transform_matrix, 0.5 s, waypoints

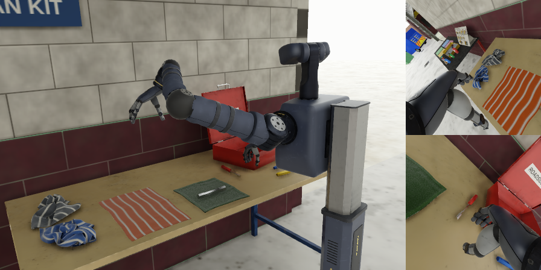R 468 -175 97, 1 0 -100, 100 -7 1, 56, tips 15 12 124, 21 82 125, 4 82 125, -12 83 122, -28 84 109. L 520 420 434, 0 0 -100, -54 -84 0, 96, tips 15 12 123, 21 -106 124, 4 -106 125, -13 -107 122, -28 -104 102. Base. Camera -586 1136 697, 71 -65 -25, -68 -73 -4
right matrix: 0.073 0.997 0.005 0.468 0.997 -0.073 -0.004 -0.175 -0.003 0.005 -1.000 0.097; gripper: 0.056; thumb: 0.015 0.012 0.124; index: 0.021 0.082 0.125; middle: 0.004 0.082 0.125; ring: -0.012 0.083 0.122; little: -0.028 0.084 0.109
left matrix: 0.841 -0.541 0.003 0.520 -0.541 -0.841 0.003 0.420 0.001 -0.004 -1.000 0.434; gripper: 0.096; thumb: 0.015 0.012 0.123; index: 0.021 -0.106 0.124; middle: 0.004 -0.106 0.125; ring: -0.013 -0.107 0.122; little: -0.028 -0.104 0.102
base: 0.000 0.000 0.000

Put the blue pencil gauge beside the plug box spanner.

right matrix: 0.074 0.997 0.004 0.452 0.997 -0.074 -0.005 -0.366 -0.004 0.004 -1.000 0.114; thumb: 0.015 0.011 0.124; little: -0.028 0.085 0.109
left matrix: 0.841 -0.541 0.003 0.520 -0.541 -0.841 0.004 0.421 0.001 -0.005 -1.000 0.434
